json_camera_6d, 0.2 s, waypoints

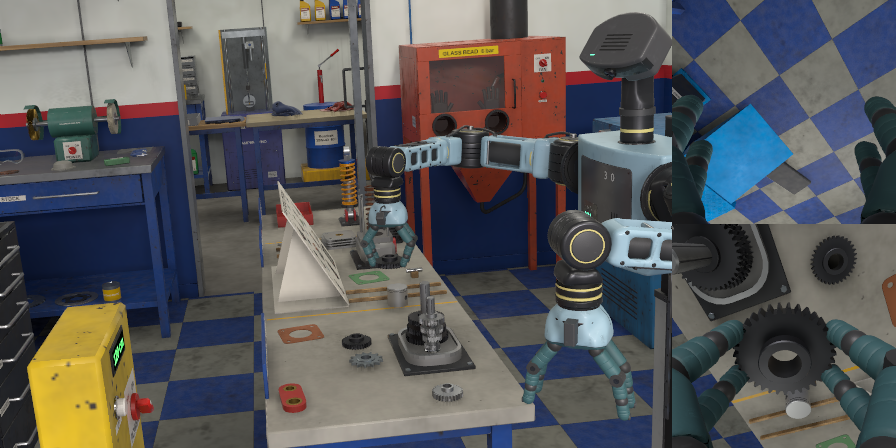R 121 78 1864, 6 97 24, -97 -1 24, 53, tips 19 -34 131, 19 35 131, -19 36 131, -19 -35 131. L 328 233 1122, 7 97 24, 87 6 -49, 110, tips 19 63 131, 19 -63 131, -19 -63 131, -19 63 131. Base. Camera 1517, -7 -97 -24
{"right": {"position": [0.121, 0.078, 1.864], "rotation": [-0.239, 0.251, -0.938, -0.970, -0.006, 0.245], "gripper": 0.053, "thumb": [0.019, -0.034, 0.131], "index": [0.019, 0.035, 0.131], "middle": [-0.019, 0.036, 0.131], "ring": [-0.019, -0.035, 0.131]}, "left": {"position": [0.328, 0.233, 1.122], "rotation": [0.493, -0.243, 0.835, 0.867, 0.063, -0.494], "gripper": 0.110, "thumb": [0.019, 0.063, 0.131], "index": [0.019, -0.063, 0.131], "middle": [-0.019, -0.063, 0.131], "ring": [-0.019, 0.063, 0.131]}, "base": [0.000, 0.000, 0.000]}

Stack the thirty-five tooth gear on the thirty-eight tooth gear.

{"right": {"position": [0.159, 0.079, 1.816], "rotation": [-0.041, 0.240, -0.970, -0.997, 0.054, 0.056], "gripper": 0.038, "thumb": [0.019, -0.021, 0.128], "index": [0.019, 0.013, 0.126], "middle": [-0.019, 0.016, 0.127], "ring": [-0.019, -0.014, 0.126]}, "left": {"position": [0.329, 0.234, 1.122], "rotation": [0.493, -0.242, 0.835, 0.867, 0.063, -0.494], "gripper": 0.110, "thumb": [0.019, 0.063, 0.132], "index": [0.019, -0.064, 0.131], "middle": [-0.019, -0.063, 0.131], "ring": [-0.019, 0.064, 0.131]}, "base": [0.000, 0.000, 0.000]}
